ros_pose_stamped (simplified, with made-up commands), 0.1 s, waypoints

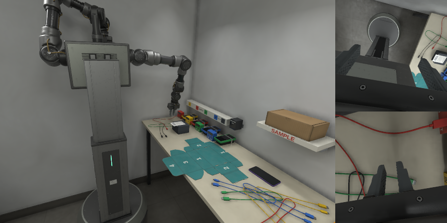R 244 -631 91, 30 0 -95, 2 -100 0, 21. L 260 -58 639, 0 0 -100, 0 -100 0, 110. Base. Camera -1176 73 653, 86 -40 -32, -41 -91 3
right_pose: {position: {x: 0.2436, y: -0.6311, z: 0.0914}, orientation: {x: 0.988, y: 0.011, z: 0.154, w: 0.000}}
right_gripper: {position: 0.0207}
left_pose: {position: {x: 0.2600, y: -0.0579, z: 0.6393}, orientation: {x: -1.000, y: 0.000, z: 0.001, w: 0.001}}
left_gripper: {position: 0.1100}
base: {forward: 0.0000, left: 0.0000, turn_left: 0.000}

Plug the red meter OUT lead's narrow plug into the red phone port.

right_pose: {position: {x: 0.2145, y: -0.6026, z: 0.0965}, orientation: {x: 0.940, y: 0.304, z: 0.147, w: -0.046}}
left_pose: {position: {x: 0.2599, y: -0.0581, z: 0.6393}, orientation: {x: -1.000, y: 0.000, z: 0.000, w: 0.000}}
base: {forward: 0.0001, left: 0.0000, turn_left: -0.001}
